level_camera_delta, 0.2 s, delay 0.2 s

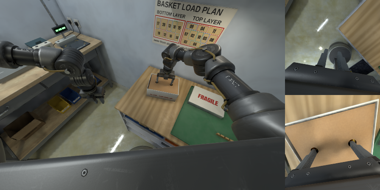R 188 608 560, 0 100 0, 97 0 -24, 110. L -264 502 302, -1 100 2, 100 1 3, 30. Base. Head -5 55. Camera 725, 0 82 57, 100 0 0

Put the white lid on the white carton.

R507455484508474491460 L547482525514538517470 B500500500
